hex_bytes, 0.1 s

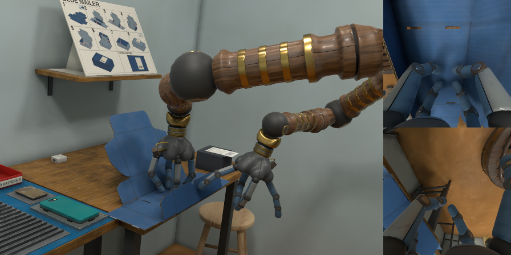R 206 505 1240, -29 96 -1, 5 0 -100, 10, tips 0 -14 179, 140 0 161, 0 15 179, -132 -1 166. L -15 488 1268, 0 100 -1, -97 0 -24, 39, tips 0 29 179, 30 0 179, 0 -29 178, -30 0 178. Base. Camera 1309, 2 21 98, 99 -11 0

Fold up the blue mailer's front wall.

7C77D680B7FF846800F2E8008008008008008008008008007E080C7F8800800800800800800CA08008008008128097F5800800800800800800800800800
